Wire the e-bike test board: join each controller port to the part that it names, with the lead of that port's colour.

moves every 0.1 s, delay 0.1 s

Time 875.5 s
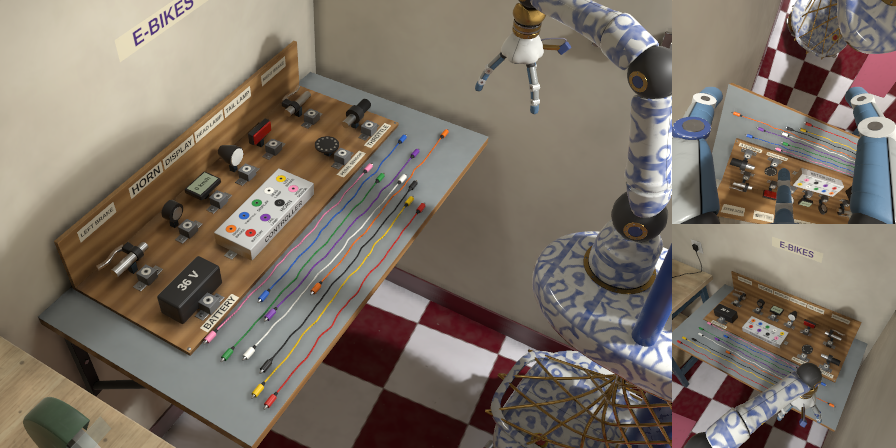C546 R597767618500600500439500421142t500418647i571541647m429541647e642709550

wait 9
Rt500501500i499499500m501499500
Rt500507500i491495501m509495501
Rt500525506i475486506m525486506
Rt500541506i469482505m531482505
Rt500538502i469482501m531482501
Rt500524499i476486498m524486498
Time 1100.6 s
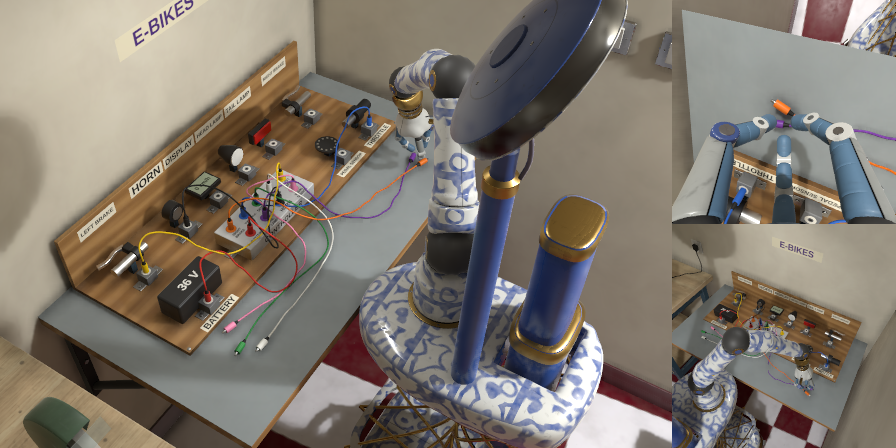C546 R547829638520596517427527437020t500482647i515509647m485509646e552720563

R496500486 B505485500
R497500486 B505485500
R496500485 B505485499
R495499485 B504486499
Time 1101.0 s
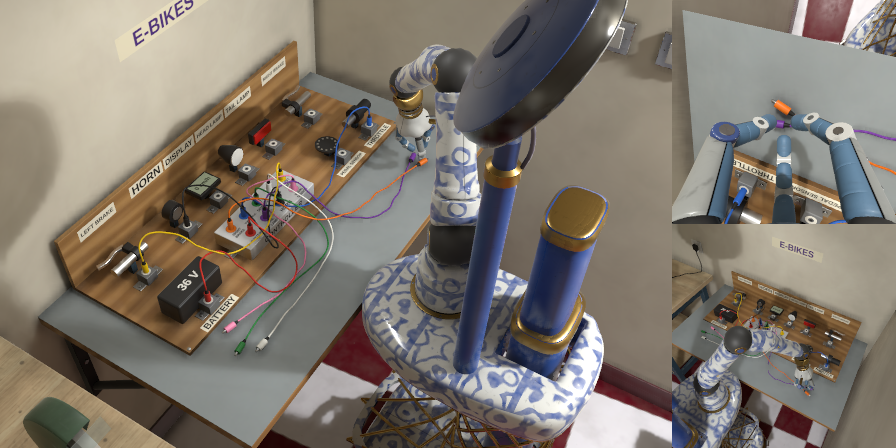C546 R547829638520596517427527437020t500482647i515509647m485509646e553718566

R496500486 B504486500
R497500487 B504487500
R497500489 B504489500
R498500491 B503491500
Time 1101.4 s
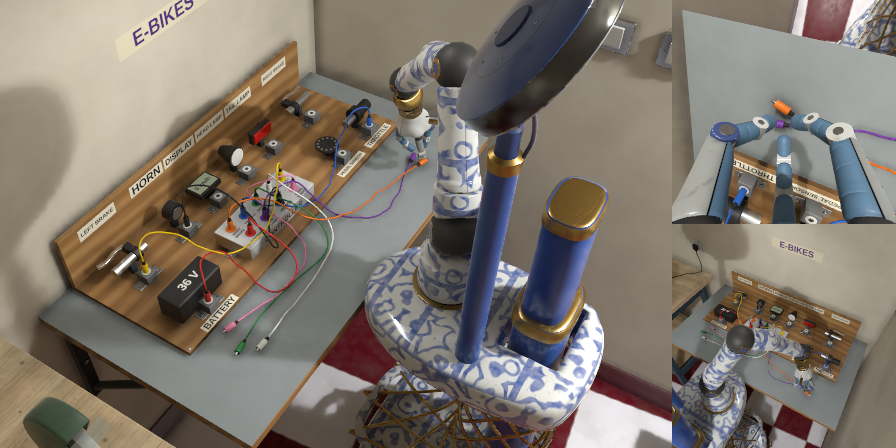C546 R547829638520596517427527437020t500482647i515509647m485509646e554716568

R498500492 B502492500
R499499494 B502494500
R499500497 B501497500
hold
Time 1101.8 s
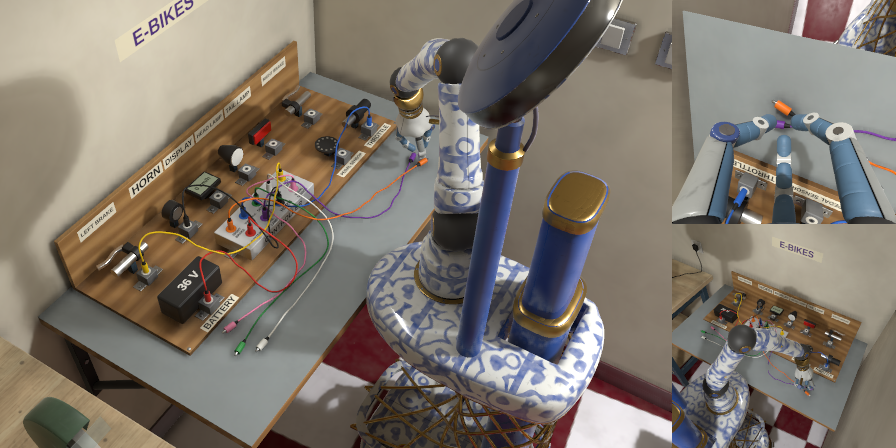C546 R548829638520596517427527437020t500482647i515509647m485509646e554715569

hold
hold
hold
R502507502
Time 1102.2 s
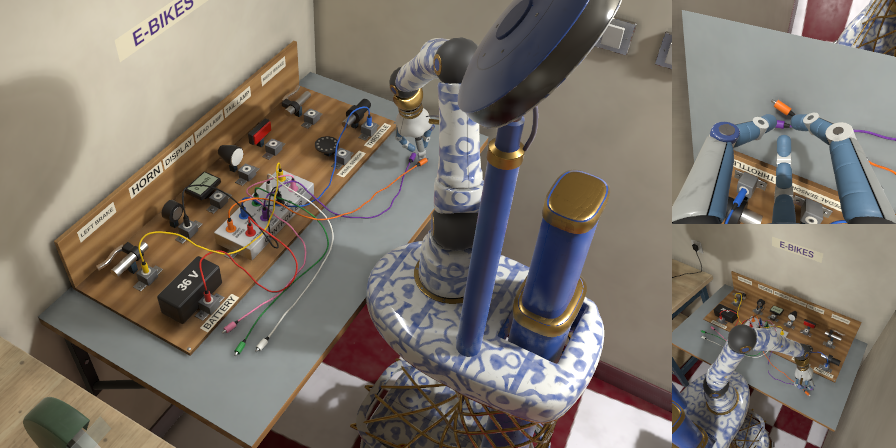C546 R547829638520596517427527437020t500482647i515509647m485509646e554715569

R504514503
R504518503500501500500
R503519503
R502517502
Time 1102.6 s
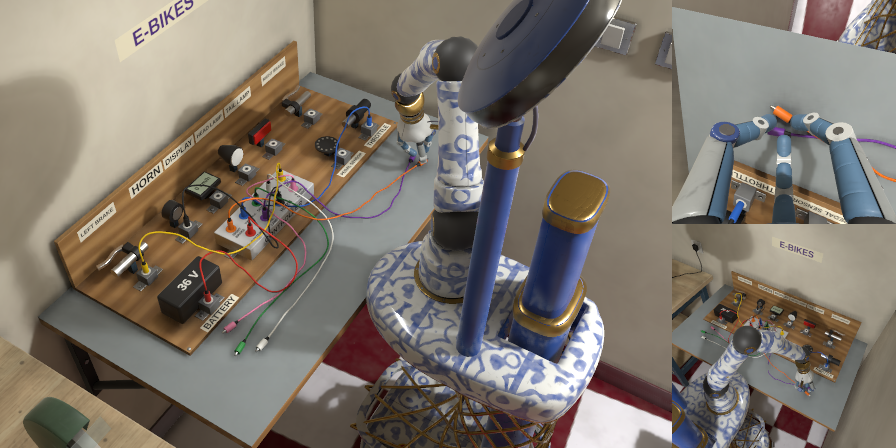C546 R549836639521596517426526438020t500482647i515509647m485509646e554718574

R501514501
R500510500
R500508500
R502505502
